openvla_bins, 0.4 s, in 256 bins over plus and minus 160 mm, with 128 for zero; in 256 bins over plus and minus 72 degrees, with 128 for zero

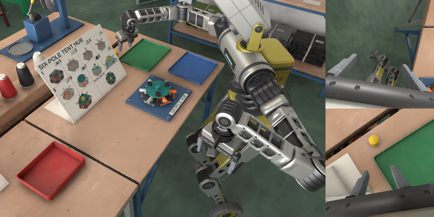R -208 -341 1565, -23 49 84, 76 -45 47, 54. L 169 160 912, -4 70 71, -73 -50 46, 110. Base. Camera 997, 4 -70 -71

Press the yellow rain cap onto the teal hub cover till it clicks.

81 96 167 134 120 127 126 128 128 128 128 128 128 255 128 128 128
